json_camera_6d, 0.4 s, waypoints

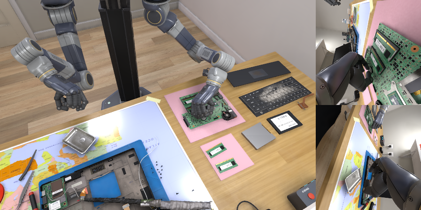R -306 26 696, -2 95 30, 100 3 -2, 14, tips 17 26 106, 17 68 108, 6 43 74, -10 40 66, -22 39 59. L 190 56 795, 23 94 24, 94 -28 21, 0, tips 18 -37 106, 19 -57 107, 6 -43 74, -10 -40 66, -22 -39 60. Camera 678, 0 -61 -79
{"right": {"position": [-0.306, 0.026, 0.696], "rotation": [0.032, -0.301, 0.953, 0.999, 0.028, -0.024], "gripper": 0.014, "thumb": [0.017, 0.026, 0.106], "index": [0.017, 0.068, 0.108], "middle": [0.006, 0.043, 0.074], "ring": [-0.010, 0.040, 0.066], "little": [-0.022, 0.039, 0.059]}, "left": {"position": [0.190, 0.056, 0.795], "rotation": [-0.267, -0.172, 0.948, 0.935, -0.283, 0.212], "gripper": 0.000, "thumb": [0.018, -0.037, 0.106], "index": [0.019, -0.057, 0.107], "middle": [0.006, -0.043, 0.074], "ring": [-0.010, -0.040, 0.066], "little": [-0.022, -0.039, 0.060]}}

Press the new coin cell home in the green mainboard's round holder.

{"right": {"position": [-0.306, 0.025, 0.696], "rotation": [0.032, -0.301, 0.953, 0.999, 0.028, -0.024], "gripper": 0.015, "thumb": [0.017, 0.026, 0.106], "index": [0.017, 0.067, 0.108], "middle": [0.006, 0.043, 0.074], "ring": [-0.010, 0.040, 0.066], "little": [-0.022, 0.039, 0.059]}, "left": {"position": [0.190, 0.065, 0.809], "rotation": [-0.267, -0.173, 0.948, 0.935, -0.283, 0.212], "gripper": 0.000, "thumb": [0.018, -0.037, 0.106], "index": [0.018, -0.057, 0.108], "middle": [0.006, -0.044, 0.074], "ring": [-0.010, -0.040, 0.066], "little": [-0.021, -0.039, 0.060]}}
